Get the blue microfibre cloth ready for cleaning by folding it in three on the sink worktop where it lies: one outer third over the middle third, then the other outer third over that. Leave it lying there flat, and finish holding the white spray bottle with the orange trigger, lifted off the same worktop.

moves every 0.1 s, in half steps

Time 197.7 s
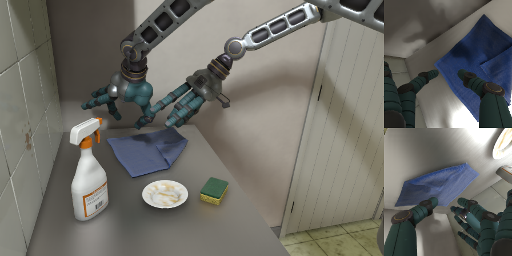C523 R487604505441580489467464413058t500456732i537664706m500542734r463661710e640484504 L439606511480587545594531482057t500544732i537336707m500459734r463336707e537472414

R456526484504492509500 L481518545496506507500
R455528486504494509500r500505496 L481518540496504507500
R458524485502496508500 L484516539496504507500
R465520489503496506500r500502498 L488512532496504507500
R474514492503496506500 L493510524497502505500
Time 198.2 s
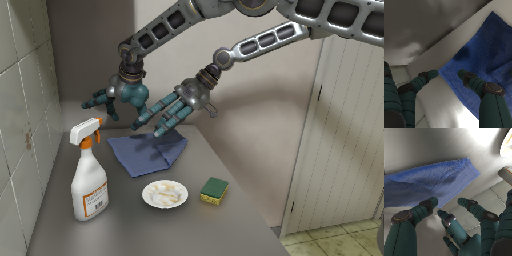C523 R476611502439578488474465410058t500456732i537664706m500542734r463664706e633499499 L434611521479588542591533476057t500544732i537336707m500459734r463336707e537485425

R483510493 L497506517498502503500
R491502495502500504500 L498500511
L502496504501500503500
R504496498
hold
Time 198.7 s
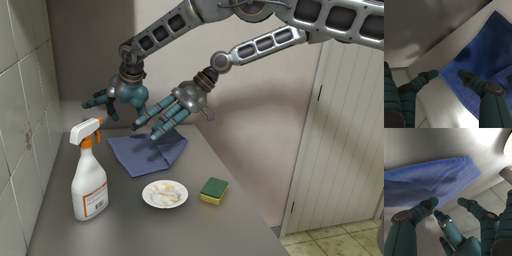C523 R473613502437577488475466409058t500456732i537664706m500542734r463664707e631503497 L433612523479588542591534475057t500544732i537336707m500459734r463336707e537488428

hold
hold
hold
R505492496 L506492497
R507490495 L506490497
hold
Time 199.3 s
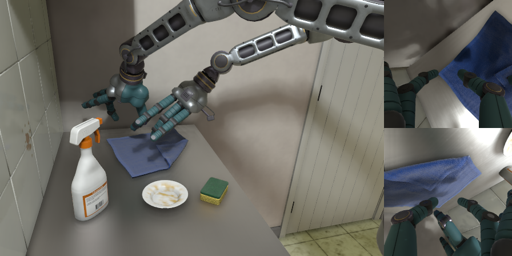C523 R474612501437577488475466409058t500456732i537664706m500542734r463664707e632502498 L433612523478588542591534475057t500544732i537336707m500459734r463336707e537487427

hold
hold
R500498500 L503500499
R497510501 L497512501
R493526500 L492530502
